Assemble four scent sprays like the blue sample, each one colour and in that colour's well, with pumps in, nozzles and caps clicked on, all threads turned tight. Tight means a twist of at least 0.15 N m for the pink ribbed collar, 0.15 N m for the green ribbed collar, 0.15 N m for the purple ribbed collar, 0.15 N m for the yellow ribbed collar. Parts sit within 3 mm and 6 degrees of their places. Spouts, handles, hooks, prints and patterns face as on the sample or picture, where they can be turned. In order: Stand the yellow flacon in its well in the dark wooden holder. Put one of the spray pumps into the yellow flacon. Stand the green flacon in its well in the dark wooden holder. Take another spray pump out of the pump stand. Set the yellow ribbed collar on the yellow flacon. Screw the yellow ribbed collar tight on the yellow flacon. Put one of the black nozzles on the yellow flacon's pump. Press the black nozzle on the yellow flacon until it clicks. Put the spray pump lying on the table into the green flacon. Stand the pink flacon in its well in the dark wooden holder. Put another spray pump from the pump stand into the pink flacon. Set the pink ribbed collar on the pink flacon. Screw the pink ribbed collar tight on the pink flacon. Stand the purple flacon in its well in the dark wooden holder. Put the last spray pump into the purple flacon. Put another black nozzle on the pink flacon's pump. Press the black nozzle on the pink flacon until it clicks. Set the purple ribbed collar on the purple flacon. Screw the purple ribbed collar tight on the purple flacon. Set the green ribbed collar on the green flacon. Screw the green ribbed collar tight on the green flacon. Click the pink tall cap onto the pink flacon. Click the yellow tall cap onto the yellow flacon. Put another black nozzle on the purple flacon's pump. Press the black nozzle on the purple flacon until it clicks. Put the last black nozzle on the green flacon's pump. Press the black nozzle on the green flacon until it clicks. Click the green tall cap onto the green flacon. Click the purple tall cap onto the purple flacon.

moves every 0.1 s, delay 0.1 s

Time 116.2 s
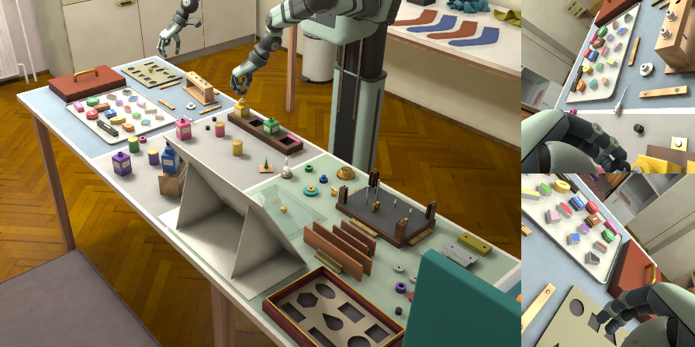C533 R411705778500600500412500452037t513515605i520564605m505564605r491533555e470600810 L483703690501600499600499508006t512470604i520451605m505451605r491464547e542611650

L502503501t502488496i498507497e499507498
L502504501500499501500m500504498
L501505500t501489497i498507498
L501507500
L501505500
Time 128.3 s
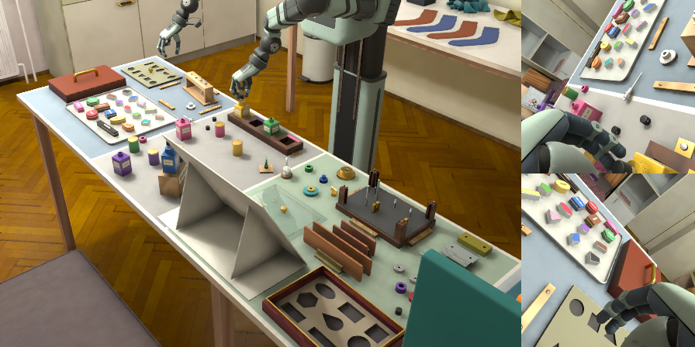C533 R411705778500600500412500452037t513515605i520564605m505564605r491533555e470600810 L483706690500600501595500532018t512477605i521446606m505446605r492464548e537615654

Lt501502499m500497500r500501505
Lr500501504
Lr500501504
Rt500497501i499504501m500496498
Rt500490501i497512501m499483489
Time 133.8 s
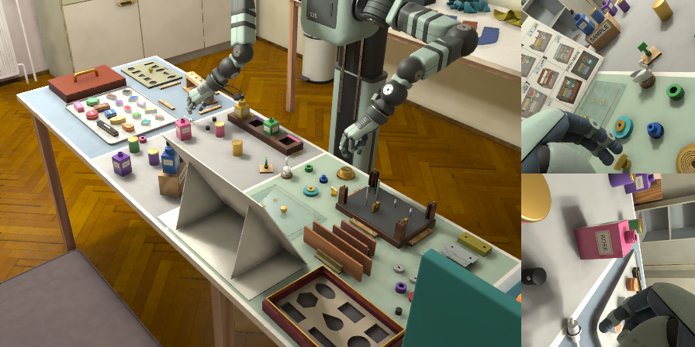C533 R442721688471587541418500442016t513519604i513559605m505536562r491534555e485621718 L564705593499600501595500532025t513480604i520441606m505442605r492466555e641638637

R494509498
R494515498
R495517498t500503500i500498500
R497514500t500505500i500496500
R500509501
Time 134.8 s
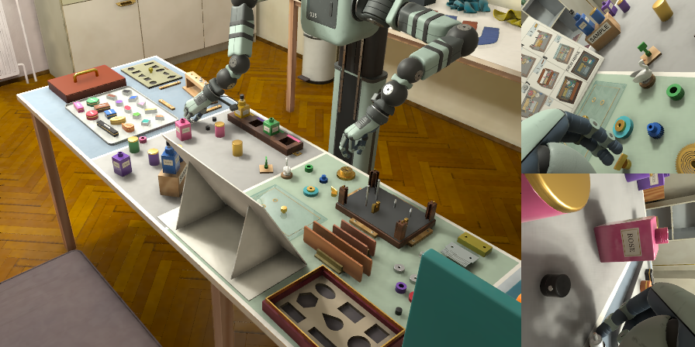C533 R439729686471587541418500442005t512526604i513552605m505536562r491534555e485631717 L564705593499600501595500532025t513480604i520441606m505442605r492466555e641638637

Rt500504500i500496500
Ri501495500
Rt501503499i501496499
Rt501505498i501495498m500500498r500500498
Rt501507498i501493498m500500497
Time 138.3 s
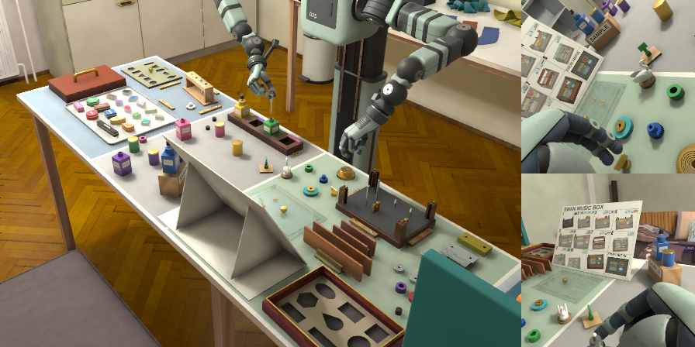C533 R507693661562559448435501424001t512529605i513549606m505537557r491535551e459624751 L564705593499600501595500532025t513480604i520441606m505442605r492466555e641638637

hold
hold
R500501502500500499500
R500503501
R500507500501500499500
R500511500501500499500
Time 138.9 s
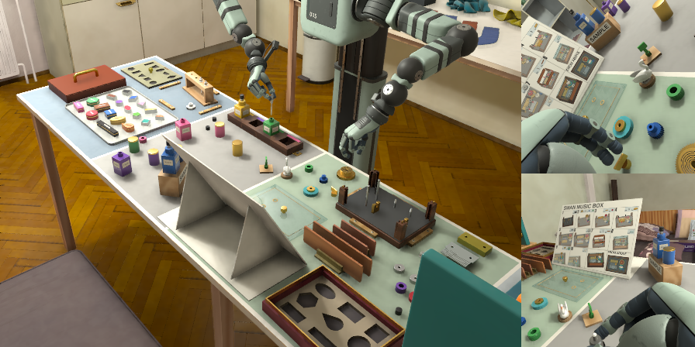C533 R507694661562558448435501424001t512529605i513549606m505537557r491535551e459626750 L564705593499600501595500532025t513480604i520441606m505442605r492466555e641638637

R500515500
R500518501
R500520501
R500521502
R500519502
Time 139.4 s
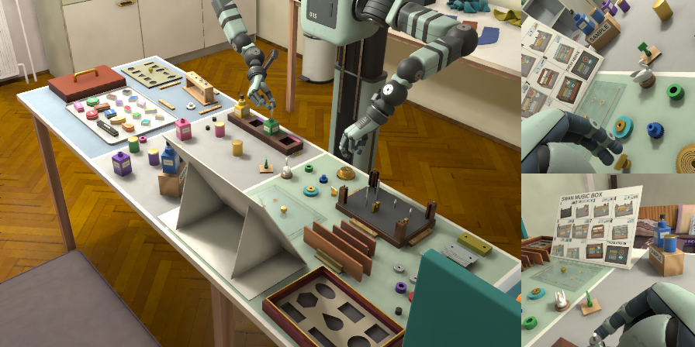C533 R507703660563558449435503424001t512529605i513549606m505537557r491535551e460633748 L564705593499600501595500532025t513480604i520441606m505442605r492466555e641638637

R500516501
R500510501
R500505502
R501502502
hold
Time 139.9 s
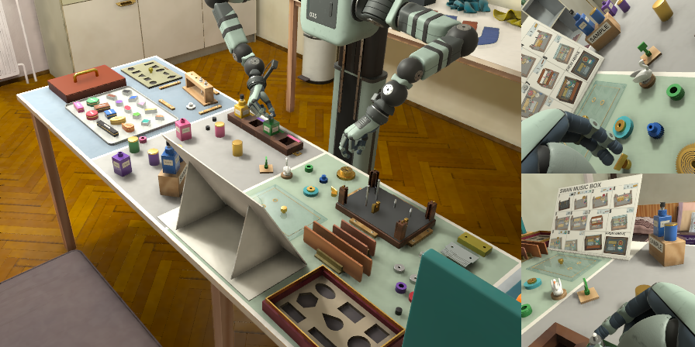C533 R507711660563558449435503424001t512529605i513549606m505537557r491535551e461639747 L564705593499600501595500532025t513480604i520441606m505442605r492466555e641638637

hold
R500499501t501504499i501496499
R500498501t500501500i500499500
Rt500499500i500501500
hold
Rt500499500i500501500
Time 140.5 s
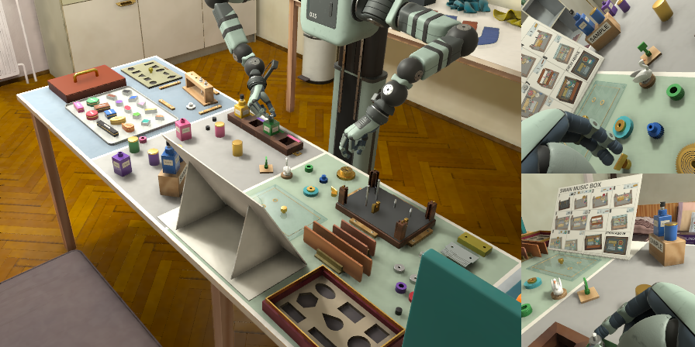C533 R507711660563558449435503424003t512528605i513550606m505537557r491535551e461639747 L564705593499600501595500532025t513480604i520441606m505442605r492466555e641638637

Rt500499500i500501500
Rt500497500i499503500
Rt500494499i499506499m500500502r500500501
R500498501t500494499i499507499m500499503r500499503
R500492501i500505500r500499504
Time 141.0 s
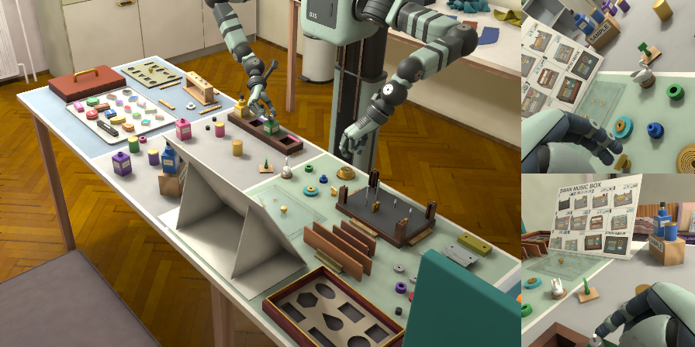C533 R507711660563558449435503424007t512525605i513553606m505537558r491535551e461639747 L564705593499600501595500532025t513480604i520441606m505442605r492466555e641638637

R500484502m500500502
R500475502m500500502r500500502
R500469502
R500473501m500501501
R500482501m500501501
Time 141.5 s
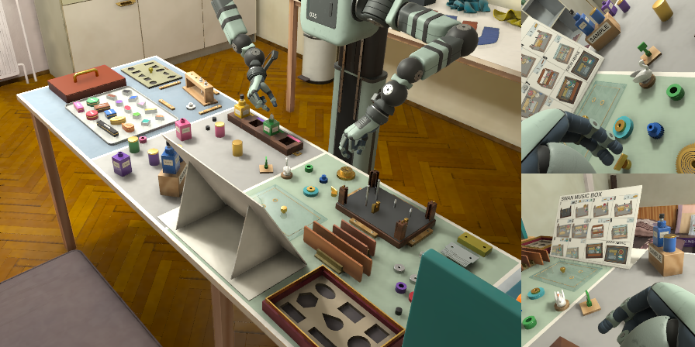C533 R507701660563558448435503424014t512521604i513558606m505536561r491534555e460630748 L564705593499600501595500532025t513480604i520441606m505442605r492466555e641638637

R500491501
hold
hold
hold
B501497501
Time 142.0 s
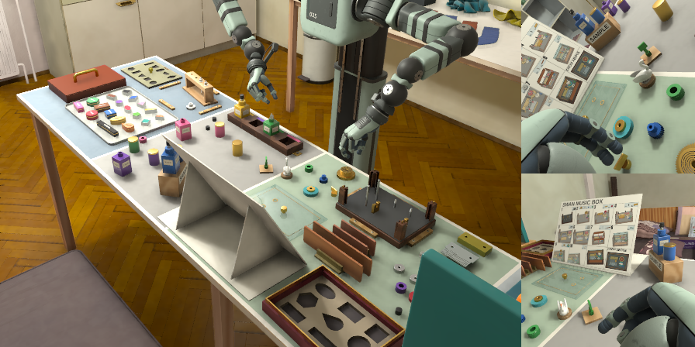C533 R507696660563558448435503424014t512521604i513558606m505537562r491534555e460626749 L564705593499600501595500532025t513480604i520441606m505442605r492466555e641638637

B503489505
B507479511
B510469516
B513460520
B516452523
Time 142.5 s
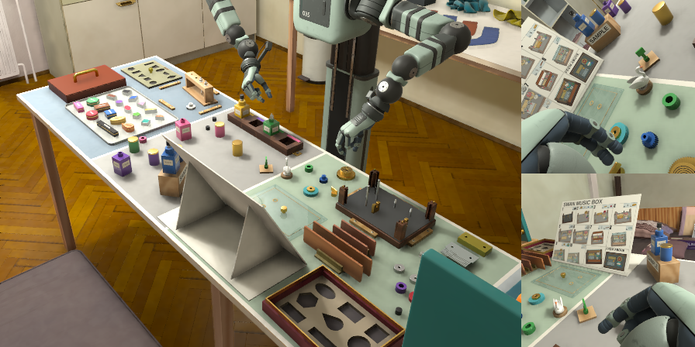C533 R501696664565558451438503422014t512521604i513558606m505537562r491534555e452626751 L560705599499600501594500535025t513480604i520441606m505442605r492466555e637638644

B518445527
B519441529
L501499501 B520439531
B521439531
B520439530
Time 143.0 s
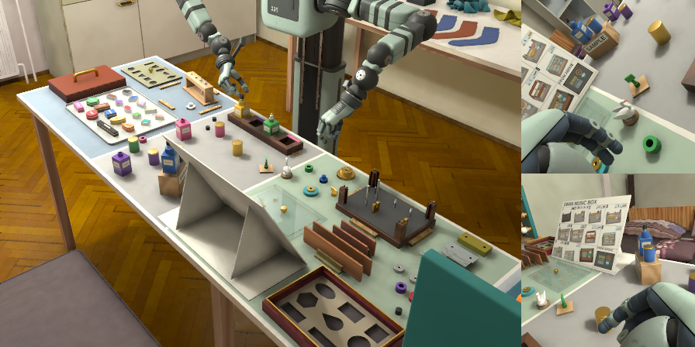C533 R481696673570558458447503415014t512521604i513558606m505537562r491534555e425626754 L548704615499600501589500545025t513480604i520441606m505442605r492466555e620638667

B519442529
B518446527
B516452524
B513460520
B510469515
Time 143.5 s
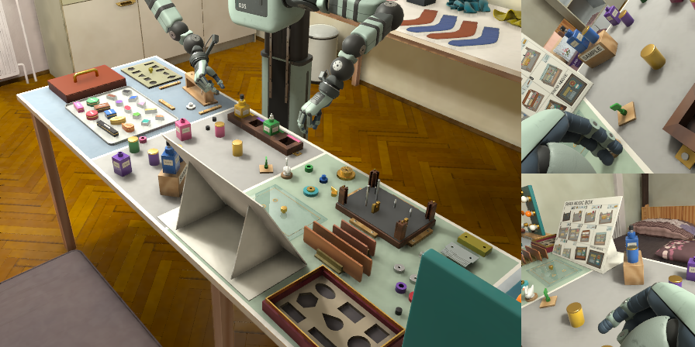C533 R462696680574558466456503410014t512521604i513558606m505537562r491534555e397626754 L534704629499600501584500554025t513480604i520441606m505442605r492466555e600638689

B507478511
B504488506
hold
hold
hold
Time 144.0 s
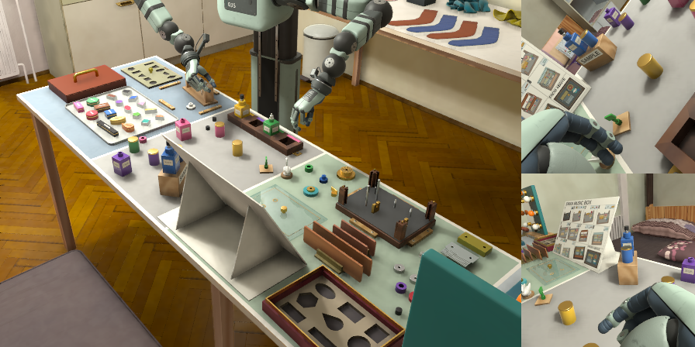C533 R457696681575558468459503409014t512521604i513558606m505537562r491534555e388626754 L531704632499600501582500557025t513480604i520441606m505442605r492466555e593638696

hold
hold
hold
hold
hold
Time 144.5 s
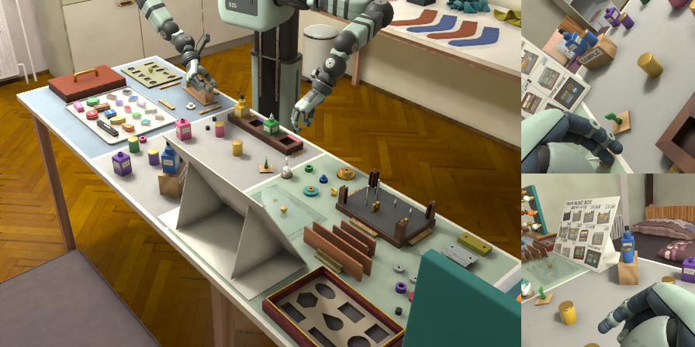C533 R457696681575558468458503409014t512521604i513558606m505537562r491534555e388626754 L531704632499600501582500557025t513480604i520441606m505442605r492466555e593638696

hold
R495498505 L494498499
R488497509 L486497497t500502500i500498499m500498500
R477496516 L476496494t500506500i500495499m500494500
R469496522 L467495490t500509500i500492500m500491500
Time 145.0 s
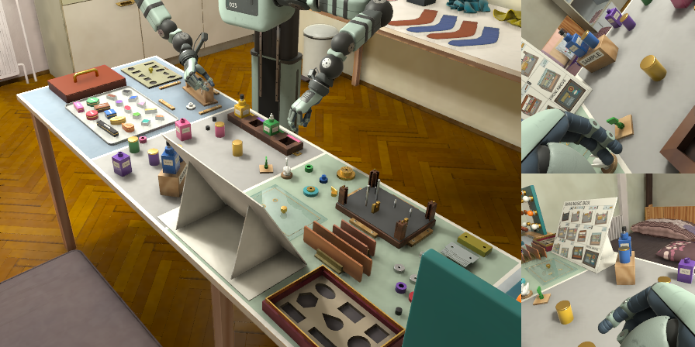C533 R454695683574558468458503409014t512521604i513558606m505537562r491534555e386625756 L527704631499600501582500557027t513481604i520441605m506441605r492466555e592637694

R462495527 L458493487t500511500i500489500m500489500
R457494531 L451493487499501500500t500509500i500491500m500491500
R455493532 L448494489m500495500
R455494532 L448495491
R455496532e489498554 L448495495
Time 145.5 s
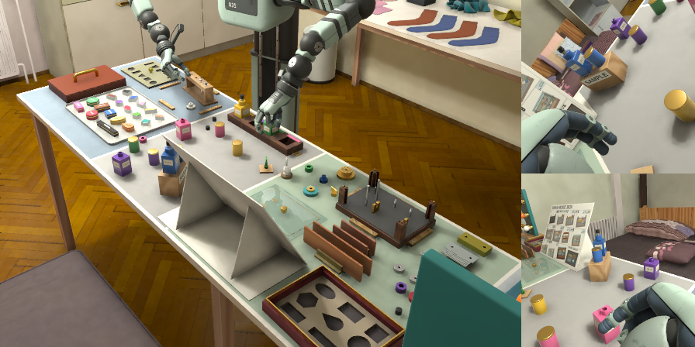C533 R432692699575558467458503409014t512521604i513558606m505537562r491534555e376621778 L502701624499600501583500556052t513493604i520428605m506428605r492466555e574625678

R455497532 L448496500
R455498533 L449498506499501500500
R455500532 L450499512e462499488
R455502532 L452501519e463502490
R455502532 L454503524
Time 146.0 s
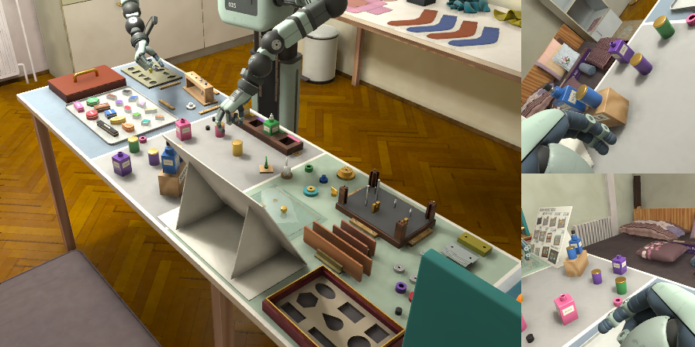C533 R406692716575558467458503409014t512521604i513558606m505537562r491534555e373621808 L473701626499600501584500555052t513493604i520428605m506428605r492466555e552621669

R455503531 L458503530
R455505531 L461504534499501500500
R457506532 L464504537
R457507532500500501500 L466504540e468501500
R457508531 L469505541e469503501
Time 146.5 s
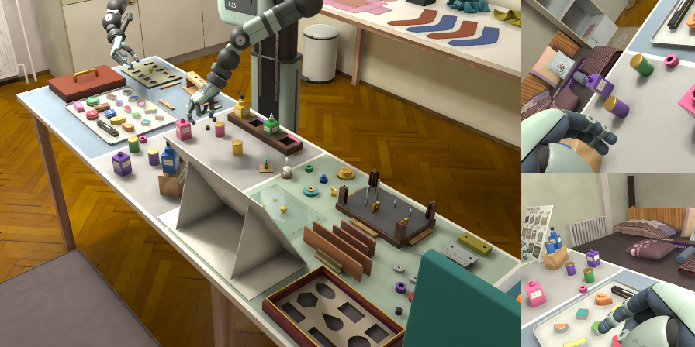C533 R382695733575558467458502409014t512521604i513558606m505537562r491534555e377626826 L450703644500600500584500554052t513493604i520428605m506428605r492466555e534620667

R457509531 L472506540500501500500e468504502
R458510530 L477506534e471504503
R459511529 L484508526e477505503
R463509526 L491507516e485505502
R470507522 L496505508
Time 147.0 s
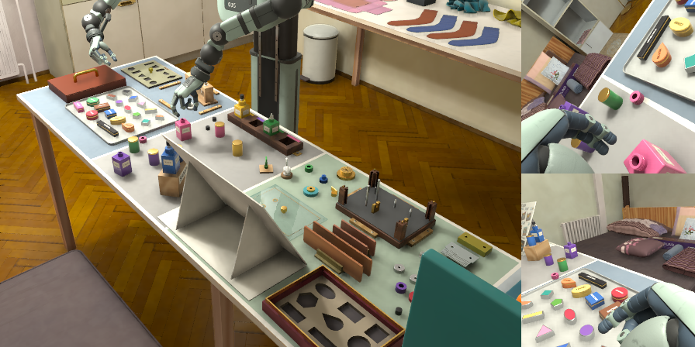C533 R357701750575558467458502409014t512521604i513558606m505537562r491534555e376631826 L437707663500600500584500554052t513493604i520428605m506428605r492466555e519621668

R480505516 L500503502
R489504511
R496501505 L502499500
hold
hold
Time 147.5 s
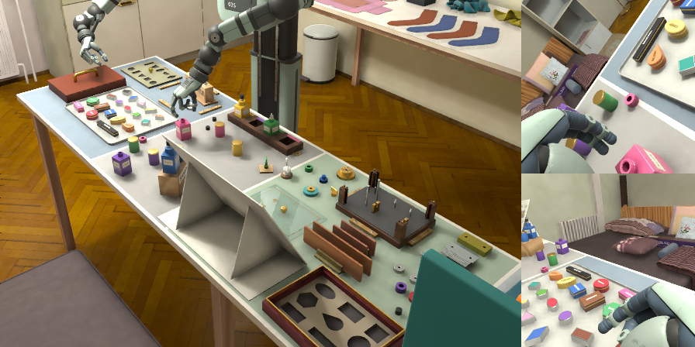C533 R348704756575558467458502409014t512521604i513558606m505537562r491534555e375636823 L436708664500600500584500554052t513493604i520428605m506428605r492466555e517622668

hold
hold
hold
R503498500 L502500499
R504497500 L503500499
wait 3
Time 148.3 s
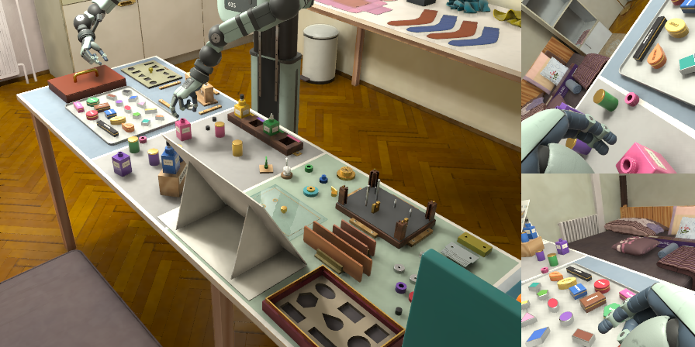C533 R349703756574558467458502409014t512521604i513558606m505537562r491534555e375636823 L437709663500600500584500554052t513493604i520428605m506428605r492466555e517622668

L499501499
L498503497
L497508496
L496513496
L498518498
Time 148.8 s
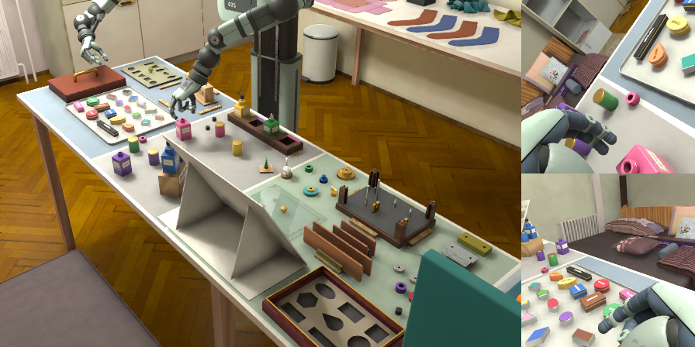C533 R349703756575558467458502409014t512521604i513558606m505537562r491534555e375636823 L435710662500600500584500554052t513493604i520428605m506428605r492466555e516624668

L500520499499500500500t500497500i500502500m500502500
L501516500t500493500i500506500m500505500
L501510501500500500500
L501505501t500495500i500505500m500505500
Lt500496500i500505500m500505500
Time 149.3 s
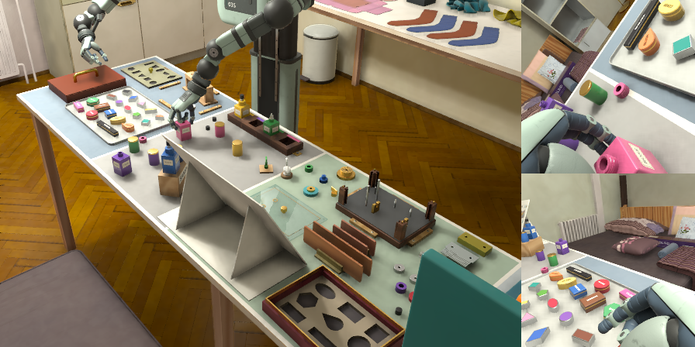C533 R349703756575558467458502409014t512521604i513558606m505537562r491534555e375636823 L434719661500600500584500554043t513488604i520433605m506432605r492466555e513629668

Lt500496500i500505500m500505500
Li500504500m500505500
Lt500499500i499500500m500501500
Lt500491499i499503500m500503499r500500499
Lt501483497i499507499m499507498r500500497
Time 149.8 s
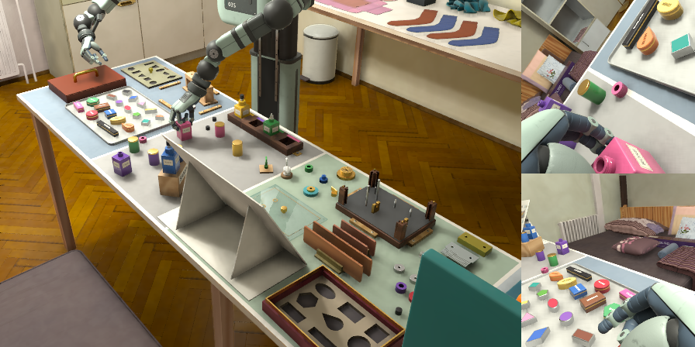C533 R349703756575558467458502409014t512521604i513558606m505537562r491534555e375636823 L434720661500600500584500554037t513486604i520437605m506437606r492466555e513630668

Lt502478495i499510498m499510497
L502498500
L502493500t502479495i499512498m500512497r500500498
L503486500t501479495r500500498
L509477500r500500498
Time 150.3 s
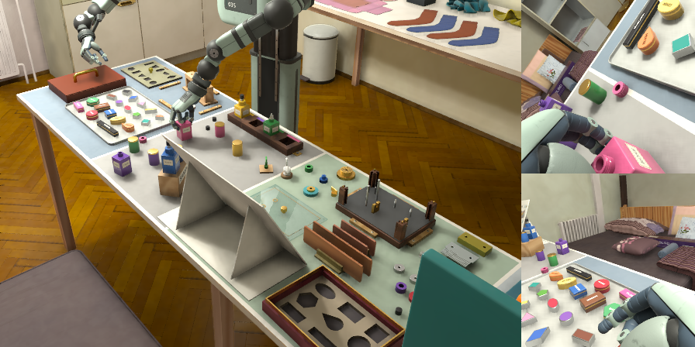C533 R349703756575558467458502409014t512521604i513558606m505537562r491534555e375636823 L435719661500600500584500554034t513484604i519437605m505437605r492466552e513629668

L516469498r500500498e520484497
L526464496500499500500
L536465494500498500500r500499498
L543470492500498500500
L548478492500498499500
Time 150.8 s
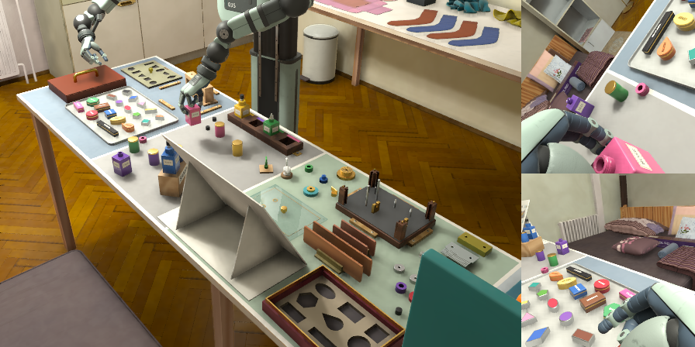C533 R349703756575558467458502409014t512521604i513558606m505537562r491534555e375636823 L445703659500600499584500555034t513484604i520438605m505438606r492465549e527619667

L552485491500498499500r500499499
L554491490500498500500
L554495490500497500500e557508512
L555497491e555514516
L555497491500498499500e554516521
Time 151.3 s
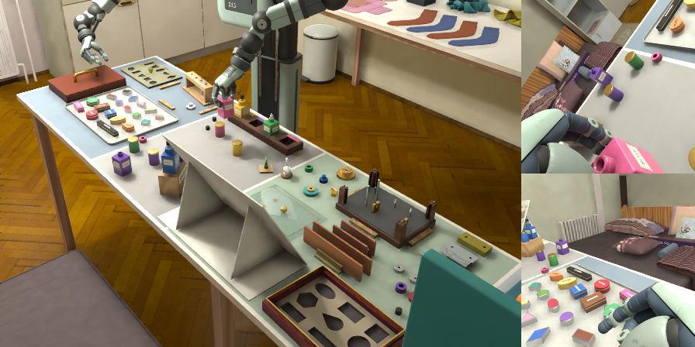C533 R349703756575558467458502409014t512521604i513558606m505537562r491534555e375636823 L473695654500600499581500559034t513484604i520438605m505438606r492464548e557616671

L555497490500497499500
L554502491501497500500
L551508492501498500500
L547516492500498500500
L542523492
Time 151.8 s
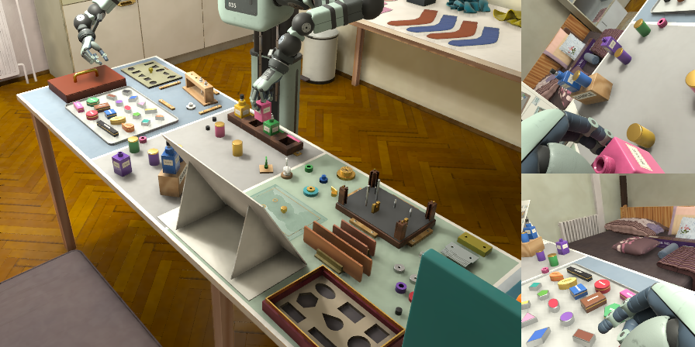C533 R349703756575558467458502409014t512521604i513558606m505537562r491534555e375636823 L502696649501600500579500562034t513484604i520438605m505438606r492464547e584629686

L534528494500498499500
L525527496
L515521498
L508513499
L504506500
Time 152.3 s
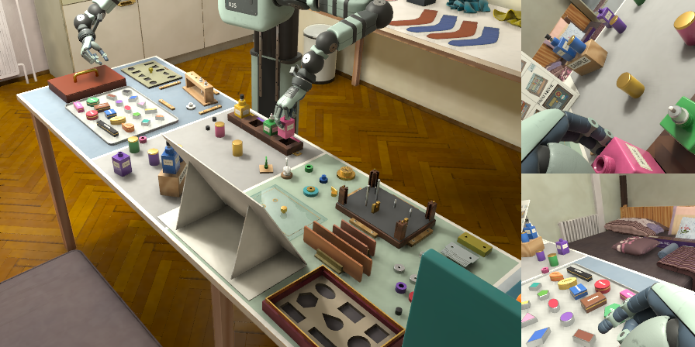C533 R349703756574558467458502409014t512521604i513558606m505537562r491534555e375636823 L518709645501600499577499564034t513484604i520438605m505438606r492464547e593639696

hold
hold
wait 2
L500499501
L499499501
hold
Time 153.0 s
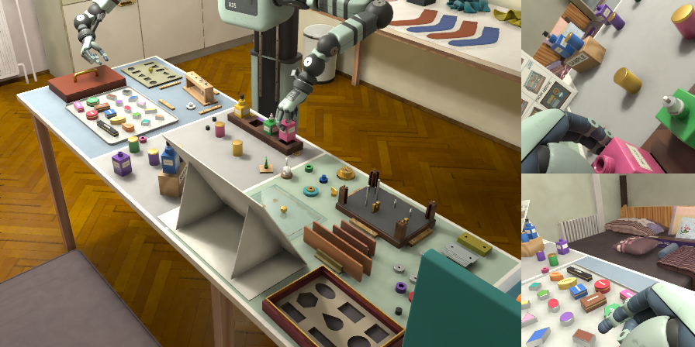C533 R349703756574558467458502409014t512521604i513558606m505537562r491534555e375636823 L519711645502600499577499564034t513484604i520438605m505438606r492464547e593639696

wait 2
L501500500
L502501499500500501500
L502504499
L502506499
L501508499
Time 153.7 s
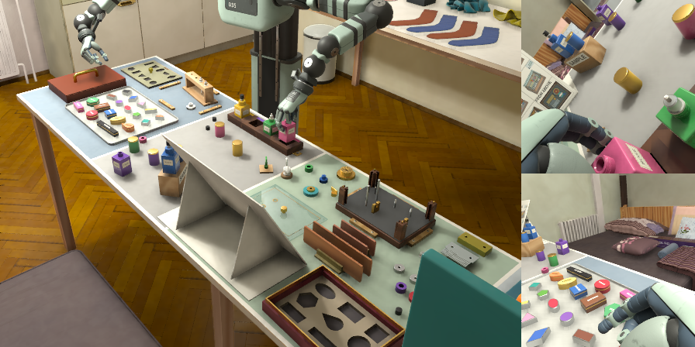C533 R349703756574558467458502409014t512521604i513558606m505537562r491534555e375636823 L519712645501600499577500564034t513484604i520438605m505438606r492464547e593639696

L501509500
L501511501
L501510501
L501507500
L501504500
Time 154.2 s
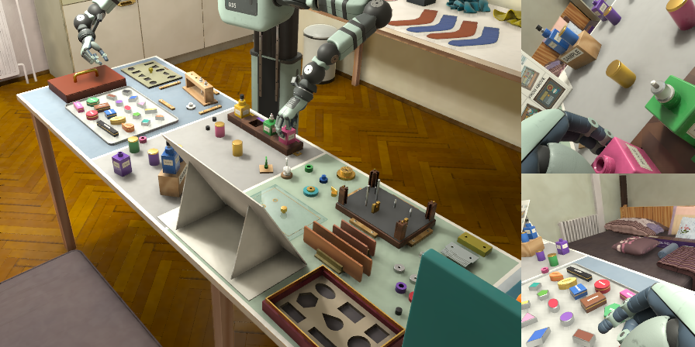C533 R349703756574558467458502409014t512521604i513558606m505537562r491534555e375636823 L519717644501600499577500564034t513484604i520438605m505438606r492464547e592638694

hold
hold
Lt501483496i500508498m500508497
L501499501t500494499i500503499m500503499
Lt500501500i500499500m500499500
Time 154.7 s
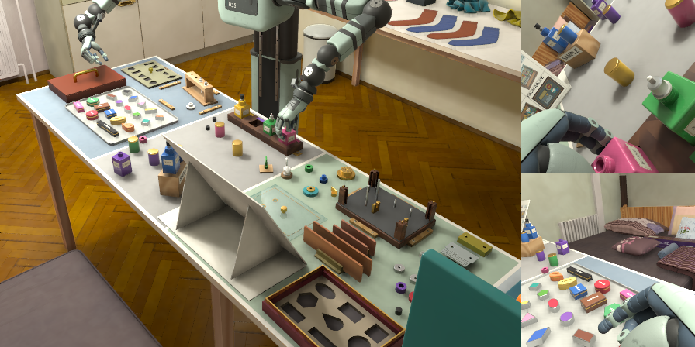C533 R349703756574558467458502409014t512521604i513558606m505537562r491534555e375636823 L519718644501600499577500564034t512484604i520438605m506438605r492464547e591637693

hold
Li500499500m500499500
Lt500501500i500499500m500499500
Lt500502500i500497500m500497500
Lt500506500i500494500m500494500r500501502
L500496501i500494500m500494500r500501504
L500492501r500501504
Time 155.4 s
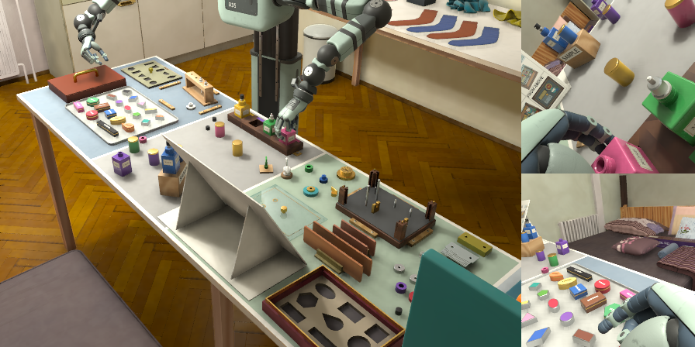C533 R349703756574558467458502409014t512521604i513558606m505537562r491534555e375636823 L519718644501600499577500564045t512490605i520432605m506432606r492465548e591638693

L500486501r500501505
L498480501r500501504
L491476504499501501500r500501503
L482476507500502501500t500498500i500502500m500502500
L471477511500504500500t500494500i500505500m500506500r500500501
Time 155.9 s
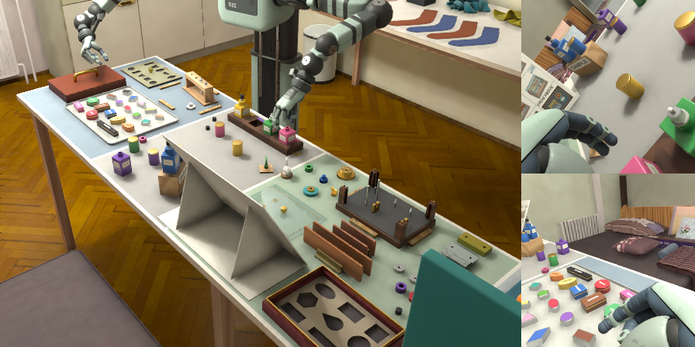C533 R349703756574558467458502409014t512521604i513558606m505537562r491534555e375636823 L516708645500600499577501563050t512492605i520430605m506429606r492466555e593638695

L461480514499505500500t500491500i500509500m500509500
L456485517499506501500t500490500i500505500m500506500
L453490519500507501500t500496500i500505500m500506500
L453495522500507501500t500496500i500504500
L453498524499507502500i500502499m500503499e459483474
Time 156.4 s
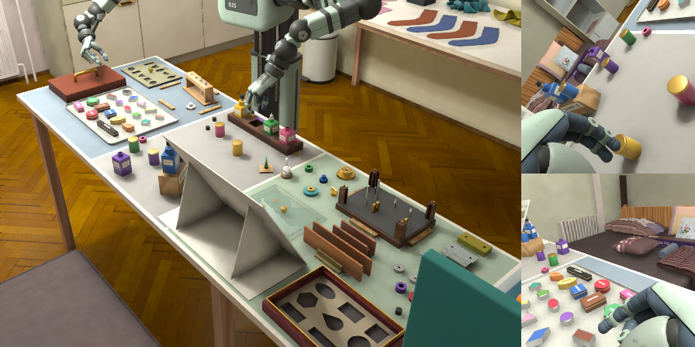C533 R349703756574558467458502409014t512521604i513558606m505537562r491534555e375636823 L493700654499600498584502554032t512483605i520438605m506439606r492466555e580627683

L454500527499507502500t501490498i499505499m500505498r500500498e458487477
L456500530500507502500t500499500i500501500m500501500r500500501e456488480
L459500533500508502500t500495499i500502500m500502500r500500499e454492483
L462500536499508502500t500504501i500499501m500498501r500500501e454493487
L466500539499508502500e453495490
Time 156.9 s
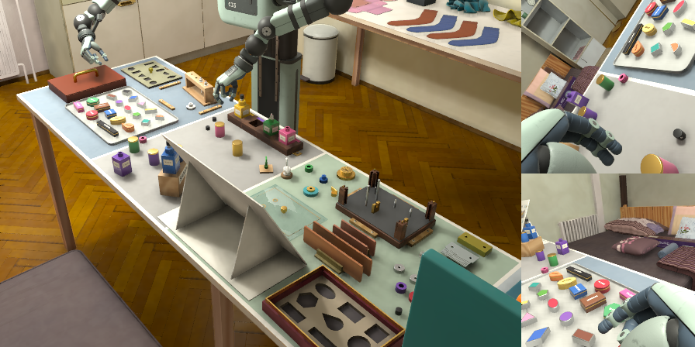C533 R349703756574558467458502409014t512521604i513558606m505537562r491534555e375636823 L468700671496600498591505542022t513477604i520442605m506443605r492466555e556619670

L468499542500508501500e454496493
L470500544500508501500e449495497
R502499500 L471501544499508502500e447496501
L472500545499507502500e449497504
L475500547500507502500
